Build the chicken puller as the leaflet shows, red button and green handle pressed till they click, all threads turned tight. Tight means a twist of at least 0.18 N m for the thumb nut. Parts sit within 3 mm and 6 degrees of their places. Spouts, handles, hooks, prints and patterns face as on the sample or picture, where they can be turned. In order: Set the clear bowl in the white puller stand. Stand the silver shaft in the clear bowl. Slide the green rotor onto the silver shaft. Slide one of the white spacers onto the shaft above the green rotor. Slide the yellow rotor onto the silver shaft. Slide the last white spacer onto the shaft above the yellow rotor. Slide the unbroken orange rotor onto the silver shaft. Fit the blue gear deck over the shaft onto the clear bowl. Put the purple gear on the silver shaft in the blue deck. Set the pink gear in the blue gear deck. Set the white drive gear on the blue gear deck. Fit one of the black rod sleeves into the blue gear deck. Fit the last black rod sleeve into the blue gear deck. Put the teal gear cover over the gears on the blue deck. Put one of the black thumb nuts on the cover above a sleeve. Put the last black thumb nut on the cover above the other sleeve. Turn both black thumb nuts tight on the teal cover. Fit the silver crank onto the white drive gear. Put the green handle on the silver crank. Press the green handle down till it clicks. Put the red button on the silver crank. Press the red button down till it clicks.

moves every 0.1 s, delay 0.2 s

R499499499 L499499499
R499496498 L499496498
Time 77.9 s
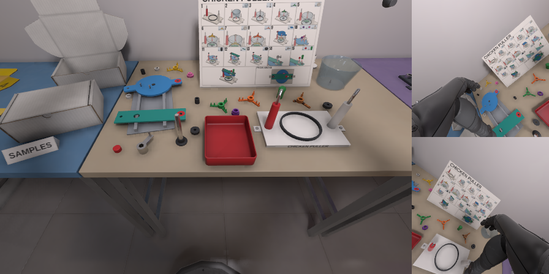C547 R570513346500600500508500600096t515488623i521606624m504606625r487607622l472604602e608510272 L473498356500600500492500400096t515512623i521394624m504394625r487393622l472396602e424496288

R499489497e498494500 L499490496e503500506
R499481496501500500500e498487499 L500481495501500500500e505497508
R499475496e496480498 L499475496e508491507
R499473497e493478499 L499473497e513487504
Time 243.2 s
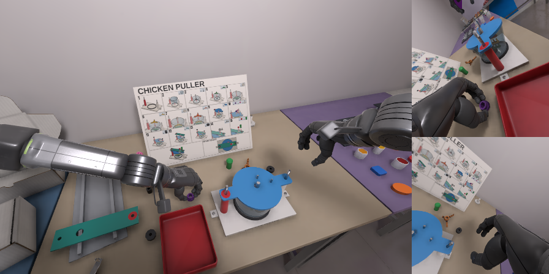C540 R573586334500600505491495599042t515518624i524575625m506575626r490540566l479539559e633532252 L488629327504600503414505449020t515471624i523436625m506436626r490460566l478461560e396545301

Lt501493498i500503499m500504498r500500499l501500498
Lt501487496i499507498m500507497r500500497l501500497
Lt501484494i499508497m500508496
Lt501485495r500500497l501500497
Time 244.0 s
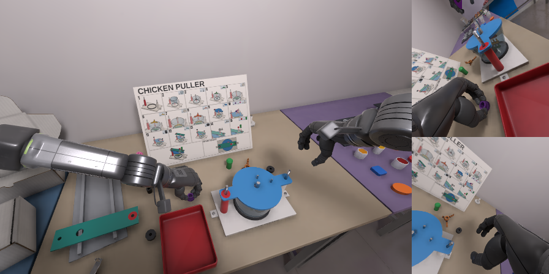C540 R573586334500600505491495599042t515518624i524575625m506575626r490540566l479539559e633532252 L488629326504600503414505449013t515467624i524440625m506439625r490460562l479461556e396546301

L499498500r500499497l500500498
L499491499
L501480499500501500500l500499498
L507465498500505500500r499499498e504474498
L516454498500510500500e507470499
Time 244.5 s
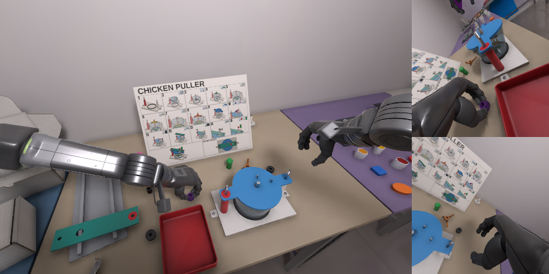C540 R573586334500600505491495599042t515518624i524575625m506575626r490540566l479539559e633532252 L488627326505600503414505449013t515467624i524440625m507439625r491460558l479461553e396542301

L529452497500513500500e517470505
L540454496500516500500t502485496r500498499l500499499e530470511
L548461494500518500500
L553468494500519500500
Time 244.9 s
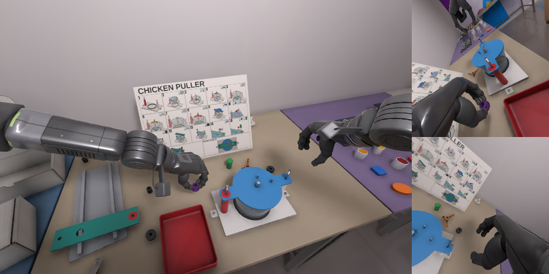C540 R573586334500600505491495599042t515518624i524575625m506575626r490540566l479539559e633532253 L495611326505600503409506460013t515467624i524440625m507439625r490459557l479460552e400533302

L555476493500518500500
L558481493500517499500t502487496l500499500e548507521
L555488493500514499500t502489497i498506499m499508497e549508518
L549494494500511499500m499507497e545510514
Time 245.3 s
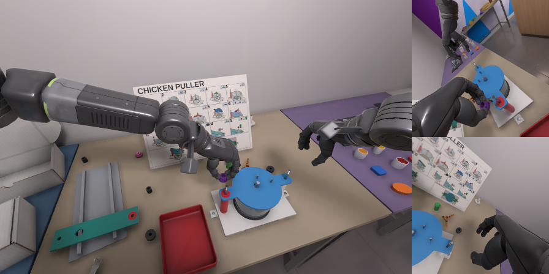C540 R573586334500600505491495599042t515518624i524575625m506575626r490540566l479539559e633532252 L516597324505600502401505485013t515467624i524440625m507439625r490457556l478459551e416527309

L532501496500507499500t502490497i498505498e532510509
R498498499 L515506498t501492498m500505498e515506504
L503506499t501493498i500504499m500504498
L499504499i500504499
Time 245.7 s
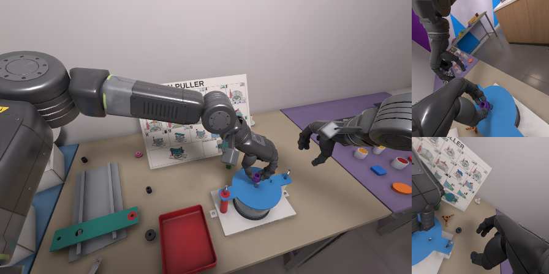C540 R573586333500600505491495600042t515518624i524575625m506575626r490540566l479539559e632532252 L536595322505600500400505502013t516467624i523439625m506440625r490457556l478458551e434531315

Lt501491497i499505499m500505498
L499500499t500492497
hold
Lt500490497
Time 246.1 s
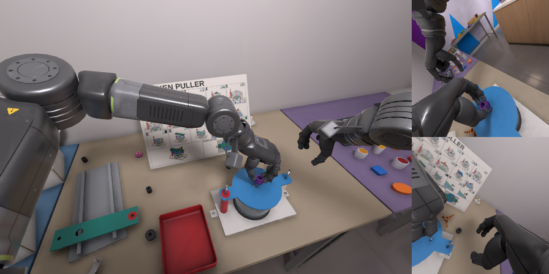C540 R573586334500600505491495599042t515518624i524575625m506575626r490540566l479539559e633532253 L538597322506600501400506502013t516468624i524439625m506440625r490457556l478458551e436531315

Lt501487496i499507498m500507497
Lt502485495i499508497m500508496
L498498499
L497498499
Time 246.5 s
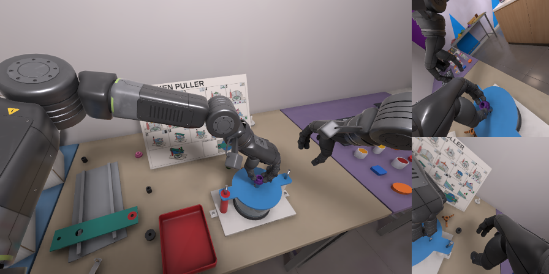C540 R573586334500600505491495599042t515518624i524575625m506575626r490540566l479539559e632532252 L538597322506600501400506502013t515468624i523439625m506440625r490457556l478458551e435531315

hold
hold
hold
Lt501485495
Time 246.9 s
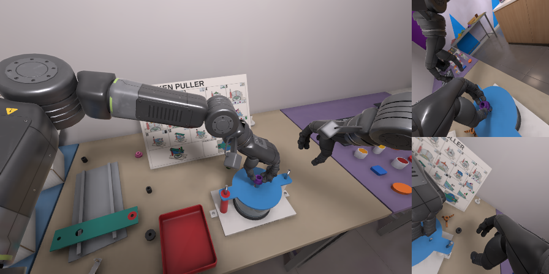C540 R573586334500600505491495599042t515518624i524575625m506575626r490540566l479539559e633532252 L537597322506600501400506502013t516467624i524440625m507440625r490457556l478458551e435531315

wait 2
L499502499502499499500m499509496
L499504499504499497500
L500504498
L499503499
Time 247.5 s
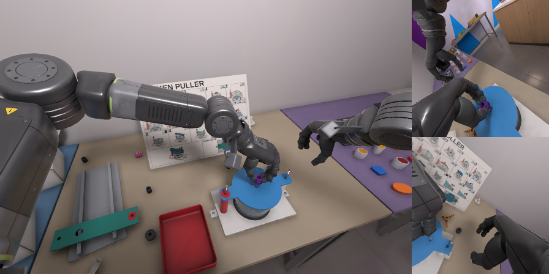C540 R573586334500600505491495599042t515518624i524575625m506575626r490540566l479539559e633532252 L537597322506600502400506501013t515467624i524440625m506440625r490457556l478458551e435531315

L499503499
L499503499
L499503499
L499503499
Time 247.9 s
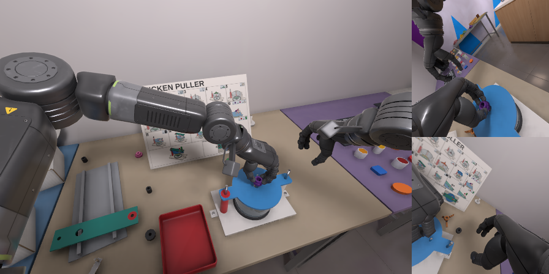C540 R573586334500600505491495599042t515518624i524575625m506575626r490540566l479539559e633532252 L537599322508600504400508501013t515467624i524440625m506440625r490457556l478458551e435531315

hold
hold
hold
hold
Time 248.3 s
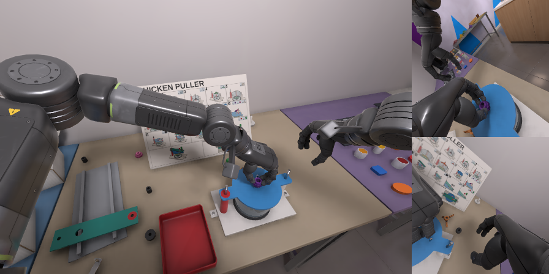C540 R573586334500600505491495599042t515518624i524575625m506575626r490540566l479539559e632532252 L537601322509600504400508501013t515467624i524440625m506440625r490457556l478458551e435532315

L499503499500501500500
L499506499500502500500
L499505499
L499503500
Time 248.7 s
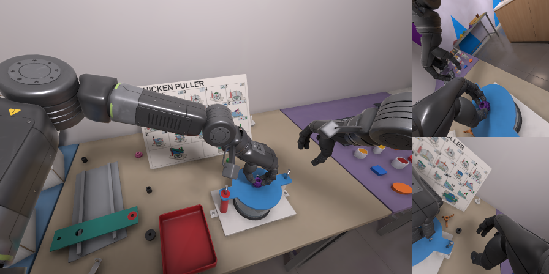C540 R573586334500600505491495599042t515518624i524575625m506575626r490540566l479539559e633532253 L537601322509600504400508502013t515467624i524440625m506440625r490457556l478458551e435532316

hold
hold
hold
hold
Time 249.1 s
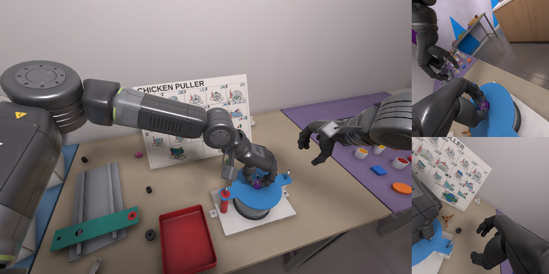C540 R573586334500600505491495599042t515518624i524575625m506575626r490540566l479539559e633532252 L538603322509600504400508503012t515467624i524440625m506440625r490457556l478458551e435534316

L498498499t500492498i499504499m500504498
Lt500501500i500501500m500501500
L499498499i500499500m500499500
Lt500501500i500498500m500498500
Lt500501500i500497500m500497500
L499497499t500502500i500497500m500497500
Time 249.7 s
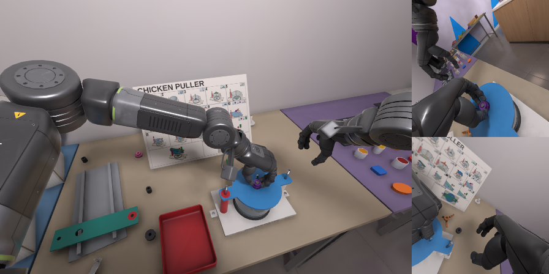C540 R573586334500600505491495599042t515518624i524575625m506575626r490540566l479539559e633532252 L537603322508600504400508503015t515469624i524439625m506439625r490457556l478458551e435534316

L498490499t500505500i500495500m500494500r500501504l501502502
L495483499t500503500i500498500m500497500l500501503
L479481501500497500500t500504500i500496500m500496500r500502507l501502505e480486493
L460485503500494500500e464484488
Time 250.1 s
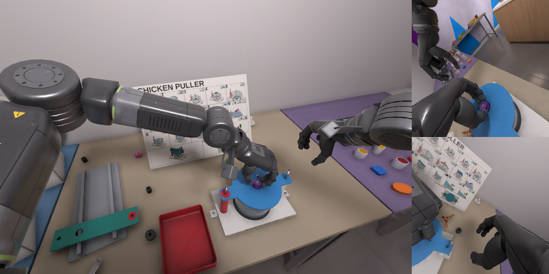C540 R573586334500600505491495599042t515518624i524575625m506575626r490540566l479539559e632532252 L537601322508600504400508503021t515471624i524435625m506435625r490457557l478458551e435533316

L444492505500490500500r500499503l500500502e450488483
L436499506499488500500r500500502l500500502e445492478
L434504508499487501500r500500502
L434506509499485501500r500501502
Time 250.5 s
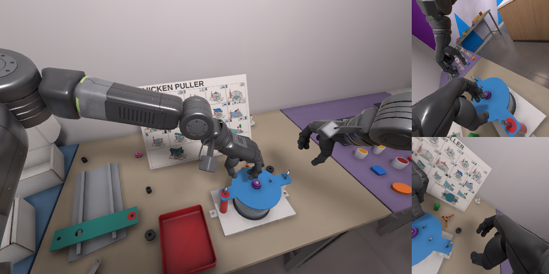C540 R573586334500600505491495599042t515518624i524575625m506575626r490540566l479539559e632532253 L523596323508600505401508495029t515475624i524431625m506431625r490459563l478460556e420528311

L435509510499484501500l500500502
L436510511499483501500e453509466
L437511513499483501500r500500501e457510464
L438512514499482500500l501501501e460519463
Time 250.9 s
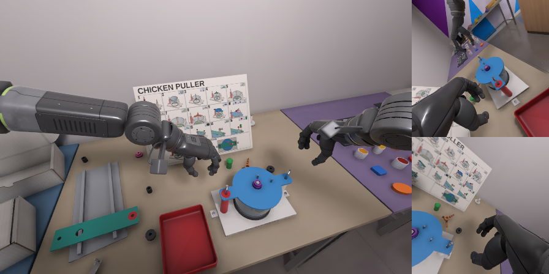C540 R573586334500600505491495599042t515518624i524575625m506575626r490540566l479539559e633532252 L496598327507600505404508473029t515475624i524431625m506431625r490459565l478460558e397529299

L437513517499482500500e463525462
L438514519499482501500e468524463
L440515522499482501500e477523469
L441516525499482501500e482520473
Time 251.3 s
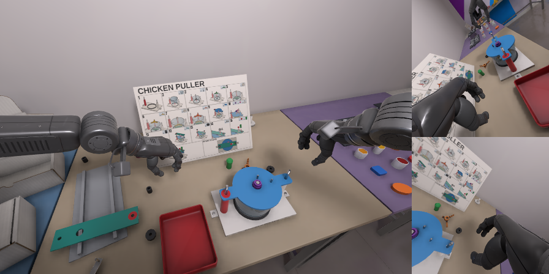C540 R573586334500600505491495599042t515518624i524575625m506575626r490540566l479539559e633532253 L469604334506600505414508449029t515475624i524431625m506431625r490460566l479461560e380537283

L443517529499483501500
L447517534500484500500
L455517541500485500500
L463518547499486500500
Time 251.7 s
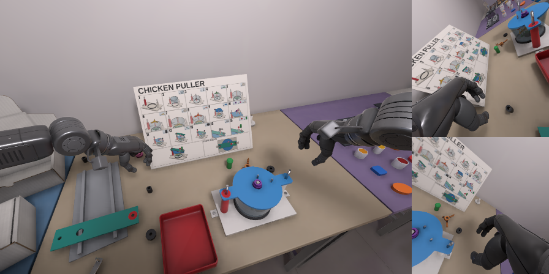C540 R573586334500600505491495599042t515518624i524575625m506575626r490540566l479539559e633532253 L444611344504600505430506429029t515475624i524431625m506431625r490460566l479461560e372545271

L480516553500488501500e519498534
L494514554500490501500e525497542
L505510540500494501500
L507507523501497500500
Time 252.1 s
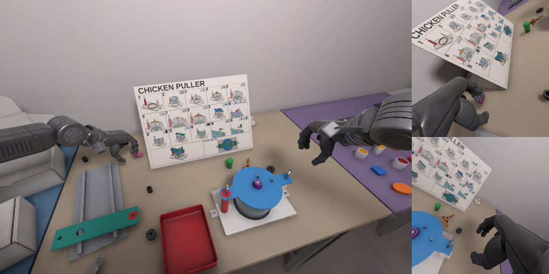C540 R573585334500600505491495599042t515518624i524575625m506575626r490540566l479539559e633532253 L428619363503600504446505416029t515475624i524431625m506431625r490460566l479461560e376547278

L505504509
L502502502
hold
hold
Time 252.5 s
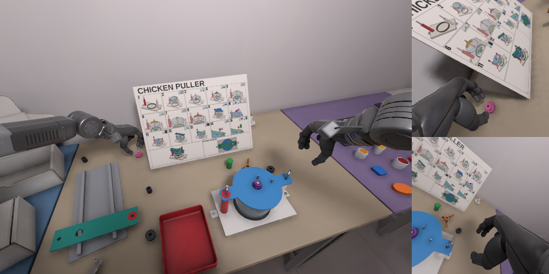C540 R573586333500600505491495599042t515518624i524575625m506575626r490540566l479539559e633532252 L429623375503600504451505413029t515475624i524431625m506431625r490460566l479461560e382547287

hold
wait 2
L501499499
L502499499
hold
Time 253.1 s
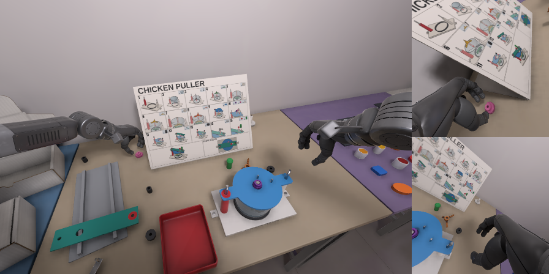C540 R573586334500600505491495599042t515518624i524575625m506575626r490540566l479539559e633532252 L430623375503600505451506413029t515475624i524431625m506431625r490460566l479461560e382547288

hold
hold
L500505499
L501512499
L501513499
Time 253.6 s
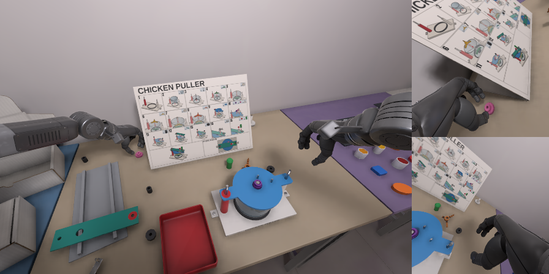C540 R573586334500600505491495599042t515518624i524575625m506575626r490540566l479539559e633532252 L430623375503600505451506413029t515475624i524431625m506431625r490460566l479461560e383547288

L500509499
L500505499500499500500
L501503499
L501501499
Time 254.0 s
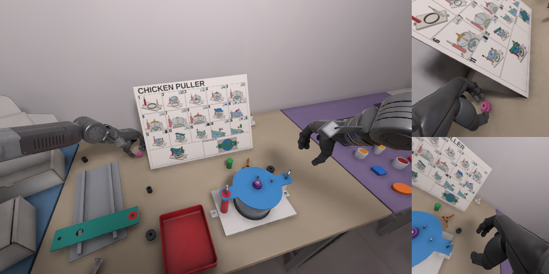C540 R573586333500600505491495599042t515518624i524575625m506575626r490540566l479539559e633532252 L430628375503600505451506413029t515475624i524431625m506431625r490460566l479461560e383549289

L500500499
Lt500499501i500502500m501503500
Lt500493501i500508500m501509500
Lt500490500i500510500m500505500
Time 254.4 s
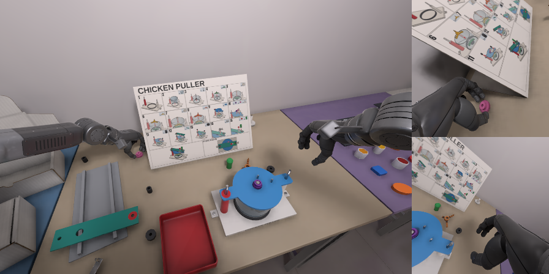C540 R573586334500600505491495599042t515518624i524575625m506575626r490540566l479539559e633532252 L431629375503600505452505413029t515475624i524431625m506431625r490460566l479461560e384550290

Lt500494500i500505500m500506500
Lt500498499m500502499
Lt500496498i499500499m500504498r500500499l500500499
Lt501491497i499503498m499505497r500500497l500500497
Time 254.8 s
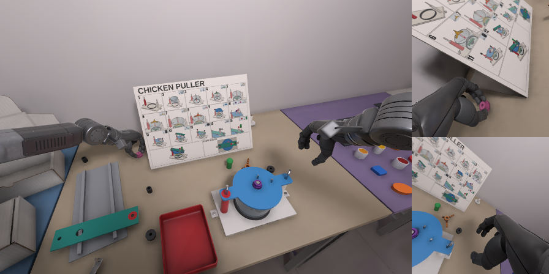C540 R573586334500600505491495599042t515518624i524575625m506575626r490540566l479539559e633532252 L430629375503600505452505413016t515469625i524440625m506437626r490460566l479461560e384550289

Li499503499l501500497
Lr500500497
Lt500494499r500500497l501499497
Li500504499m500502500
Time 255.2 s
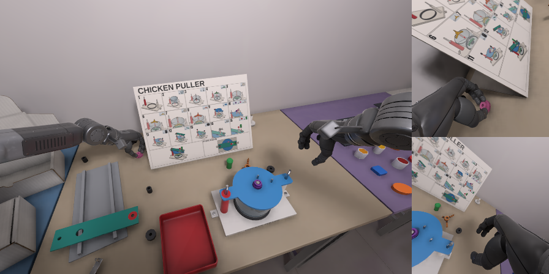C540 R573586334500600505491495599042t515518624i524575625m506575626r490540566l479539559e633532252 L430629375503600505452505413013t515467623i523440624m506438625r490460564l479461557e384550289

Lr500500497l500500498
Lm500503500r500500497l500500498
L500498499t501494498i499504499l500500498
L499493496500501500500r500499497l500499498
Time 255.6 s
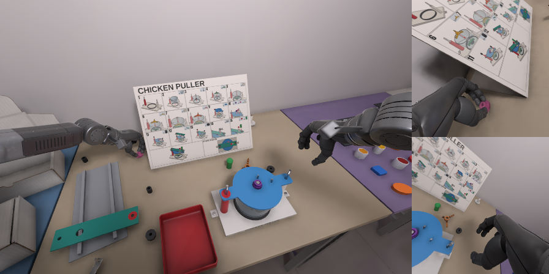C540 R573586334500600505491495599042t515518624i524575625m506575626r490540566l479539559e633532252 L430629375503600505452505413010t515466624i523440625m506441624r490460561l479460555e384550289

L497487490
L496485473500503500500
L497485456500506500500t500493498i500505499r499499499l500499499e476493467
L509484447500508500500e479494464
